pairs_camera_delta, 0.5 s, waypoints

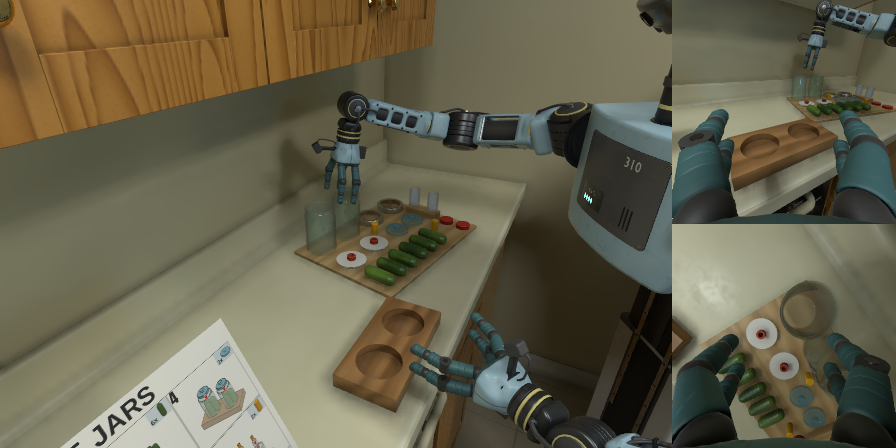R 10 -87 1096, -14 91 38, -32 -41 85, 93, tips 19 -55 132, 19 54 132, -19 54 132, -19 -54 132. L 183 194 672, -54 -37 76, 84 -27 46, 112, tips 19 66 131, 19 -66 131, -19 -66 131, -19 66 131. Base. Camera 622, -3 -89 -46

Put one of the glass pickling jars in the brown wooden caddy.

R: position x=-59 y=+14 z=+28 rotation rx=-0.5 ry=-2.5 rz=+3.5 grip=+7 thumb thumb_x=+0 thumb_y=-3 thumb_z=-1 index index_x=+0 index_y=+4 index_z=-1 middle middle_x=+0 middle_y=+4 middle_z=-1 ring ring_x=+0 ring_y=-4 ring_z=-1 | L: position x=+0 y=+0 z=+0 rotation rx=+0.1 ry=+0.1 rz=+0.0 ring ring_x=+0 ring_y=+0 ring_z=+0 | base forward=+0 left=+0 turn_left=+0.0
